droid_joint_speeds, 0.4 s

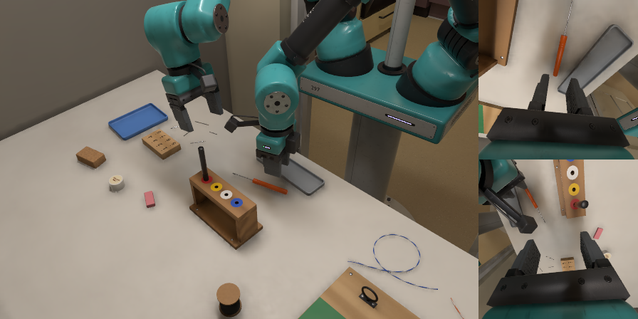R joints -16 41 85 -6 54 -66, 683 -107 204, 2 26 -96, 100 -9 0, 70. L joints -24 47 106 -30 39 -28, 599 29 82, 0 0 -100, -97 -23 0, 32. Camera 1120 442 690, -52 -54 -66, -67 74 -7

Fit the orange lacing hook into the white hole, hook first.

[0.00, 0.00, 0.00, 0.00, 0.00, 0.00, 0.25, 0.03, 0.11, 0.00, -0.05, -0.10, -0.03, 0.66]
